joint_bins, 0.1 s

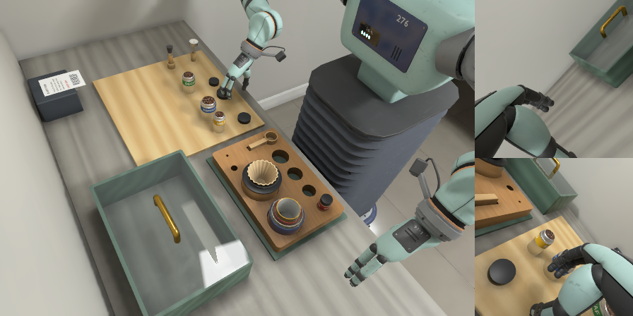R joints 27 72 -48 144 48 -87 97, 360 -220 844, 0 1 -100, 99 12 0, 47, tips 12 9 104, 20 69 106, 5 70 105. L joints 46 100 -39 118 91 -62 60, 479 381 1000, 0 0 -100, -100 0 0, 81, tips 13 10 103, 18 -89 104, 3 -89 105. Torso joints 233. Base. Camera 815 417 1529, -37 -49 -79, -85 53 8

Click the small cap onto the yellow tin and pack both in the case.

116 144 134 124 121 148 127 150 128 128 128 128 128 128 128 128 128 128 128 128 128 128 128 128 255 128 128 128 128 128 128 128 128 128 128 128 128 128
